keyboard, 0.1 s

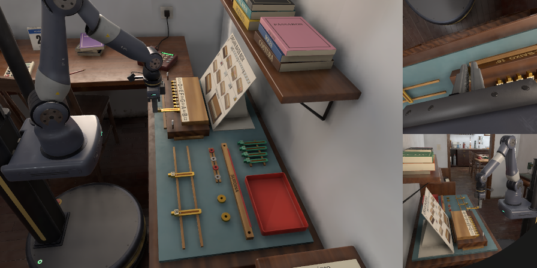R -163 708 908, -1 100 -1, -14 1 99, 7. Base. Camera 830, 3 68 73, 100 -4 0

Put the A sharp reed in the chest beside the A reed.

> a3 f9 w8 x7
